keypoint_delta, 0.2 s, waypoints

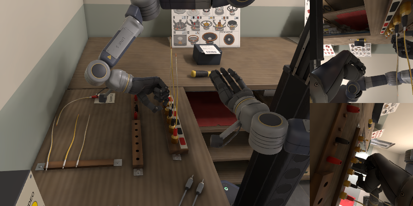R 47 426 609, 72 50 -47, 54 0 84, 6, tips 17 31 106, 18 62 108, 6 43 74, -10 40 65, -22 39 59. L 178 296 589, -46 -46 76, -39 -66 -64, 0, tips 15 -41 123, 22 -51 126, 4 -50 125, -12 -51 122, -27 -53 109. Base. Camera 493, 2 56 83, 100 -3 0

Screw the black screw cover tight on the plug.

R511506485506499507508499516t500500500i500501500m500499500r500500501l501500500 L500500500500500500500500500t501497500i499503499m500501500r500500500l500500500 B500500500
